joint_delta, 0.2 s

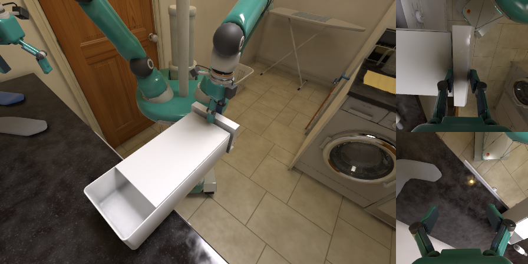R joints 16 7 69 -19 98 -20, 392 -436 475, 0 0 -100, 0 100 0, 96. L joints -25 20 96 -19 72 77, 447 99 357, 1 -1 -100, -71 70 -2, 34. Torso joints 510. Camera 888 -11 741, -69 9 -72, 7 100 5

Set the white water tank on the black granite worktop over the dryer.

R501500500501500499500 L476576408509508515466
